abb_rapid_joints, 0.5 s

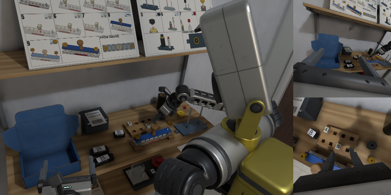R joints 44 47 -50 112 -130 76 31, 496 -175 88, 46 21 -86, 35 -93 -4, 44. L joints -21 17 62 136 102 -70 137, 326 360 262, 89 -44 -7, -45 -89 -4, 110. Torso joints 382. Base. Camera -123 526 774, 60 -60 -52, -66 -75 9
T_ROB_R: MoveAbsJ [44.4,46.6,-50.1,112.0,-130.3,76.1,31.4], vmax, fine, tool0;
T_ROB_R: g_MoveTo 44.2;
T_ROB_L: MoveAbsJ [-21.3,17.2,61.7,135.5,101.9,-70.1,136.9], vmax, fine, tool0;
T_ROB_L: g_MoveTo 110.0;
Set_torso [381.6];
Set_base [0.0,0.0,0.0];

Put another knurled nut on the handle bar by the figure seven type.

T_ROB_R: MoveAbsJ [40.8,54.0,-46.9,108.7,-130.3,81.3,42.7], vmax, fine, tool0;
Set_base [-0.2,0.1,0.0];
